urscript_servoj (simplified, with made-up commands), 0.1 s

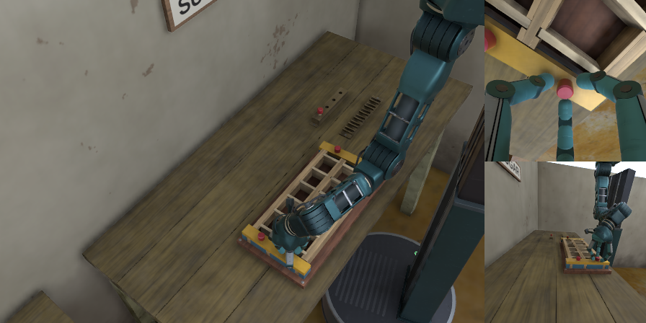R joints -66 18 81 -38 -88 -105, 312 358 77, 0 1 -100, -98 19 1, 32, tips 0 -24 152, 21 12 152, -21 12 152. Torso joints 842. Base. Camera 102 968 1260, 30 -57 -77, -92 -39 -7
servoj([-1.1531, 0.3120, 1.4155, -0.6679, -1.5372, -1.8393])
rq_move(200)
set_thumb([0.000, -0.024, 0.152])
set_index([0.021, 0.012, 0.152])
set_middle([-0.021, 0.012, 0.152])
set_torso([0.842])
set_base([0.000, 0.000, 0.0000])

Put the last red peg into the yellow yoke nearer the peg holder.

servoj([-1.1531, 0.3134, 1.4540, -0.6674, -1.5678, -1.8639])
set_base([0.000, 0.000, 0.0001])
